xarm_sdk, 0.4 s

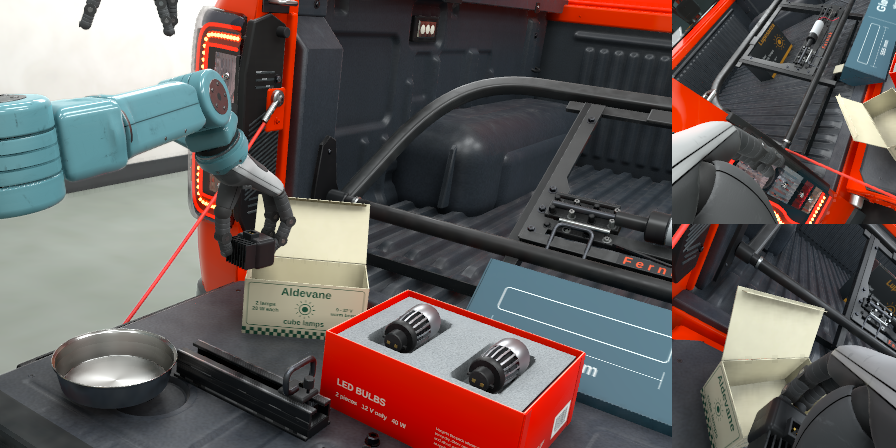R 576 -203 1008, -3 6 -100, 96 28 -1, 46, tips 16 17 124, 21 76 125, 4 79 125. L 448 42 1265, 0 0 -100, -100 0 0, 96, tips 15 12 123, 21 -106 124, 4 -106 125. Camera 315 -1082 1335, 38 87 -30, 92 -37 10
right.set_servo_cartesian([575.6, -203.5, 1008.3, -179.6, -3.8, 106.5])
right.set_gripper_position(404)
right.move_thumb(15.8, 16.9, 124.3)
right.move_index(20.6, 76.2, 125.5)
right.move_middle(3.5, 78.9, 125.2)
left.set_servo_cartesian([448.5, 42.4, 1265.4, 180.0, 0.0, -90.0])
left.set_gripper_position(850)
left.move_thumb(15.2, 12.0, 123.1)
left.move_index(21.2, -105.7, 124.2)
left.move_middle(4.1, -106.2, 125.3)

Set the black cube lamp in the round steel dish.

right.set_servo_cartesian([482.3, -250.8, 1005.8, -179.2, -3.9, 106.5])
right.set_gripper_position(272)
right.move_thumb(14.8, 38.0, 120.3)
right.move_index(20.3, 62.9, 123.3)
right.move_middle(3.9, 69.1, 123.1)
left.set_servo_cartesian([448.3, 42.6, 1265.7, 180.0, 0.0, -90.0])
